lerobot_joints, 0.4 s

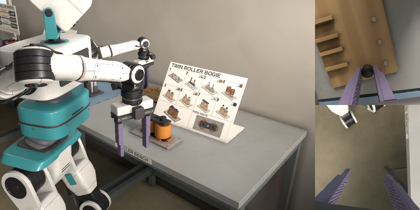R joints 119 32 -117 108 -69 73 -75, 421 -128 968, 0 0 -100, 61 79 0, 83. L joints -53 56 71 79 -113 97 -65, 135 731 856, 0 2 -100, -38 -93 -2, 28. Torso joints 354. Base. Camera 779 -967 1519, -29 87 -40, 95 32 1
{"right_j1.pos": 119.4, "right_j2.pos": 31.6, "right_j3.pos": -116.8, "right_j4.pos": 108.0, "right_j5.pos": -68.8, "right_j6.pos": 73.5, "right_j7.pos": -75.2, "right_grip.pos": 65, "left_j1.pos": -52.8, "left_j2.pos": 56.4, "left_j3.pos": 70.7, "left_j4.pos": 78.9, "left_j5.pos": -112.6, "left_j6.pos": 97.5, "left_j7.pos": -65.2, "left_grip.pos": 22, "t1.pos": 354.1, "forward.pos": 0.0, "left.pos": 0.0, "turn_left.pos": 0.0}

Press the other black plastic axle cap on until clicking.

{"right_j1.pos": 119.4, "right_j2.pos": 31.6, "right_j3.pos": -116.8, "right_j4.pos": 108.0, "right_j5.pos": -68.8, "right_j6.pos": 73.4, "right_j7.pos": -75.1, "right_grip.pos": 65, "left_j1.pos": -53.6, "left_j2.pos": 49.9, "left_j3.pos": 72.8, "left_j4.pos": 103.8, "left_j5.pos": -110.0, "left_j6.pos": 106.3, "left_j7.pos": -47.9, "left_grip.pos": 0, "t1.pos": 354.1, "forward.pos": 0.0, "left.pos": -0.1, "turn_left.pos": 0.0}
